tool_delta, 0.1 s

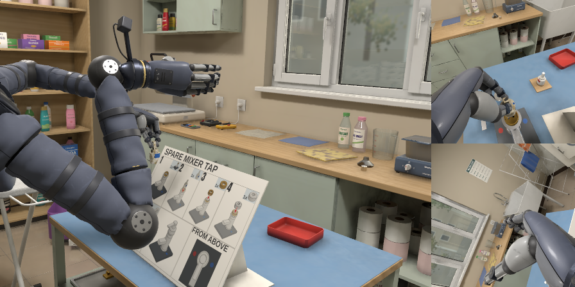R -51 23 991, 38 -11 92, 92 17 -36, 96, tips 15 -12 123, 21 106 124, 4 106 125, -13 107 122, -28 104 102. L -192 283 1308, 32 88 -34, -73 0 -69, 0, tips 15 -35 125, 16 -56 126, 7 -44 67, -9 -40 59, -21 -40 53. Base. Camera 527, 1 21 98, 100 -3 0

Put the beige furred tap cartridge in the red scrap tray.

R500500500 L510485458500500500500t501492497i501507498m500499498r499499499l500500500 B500500500
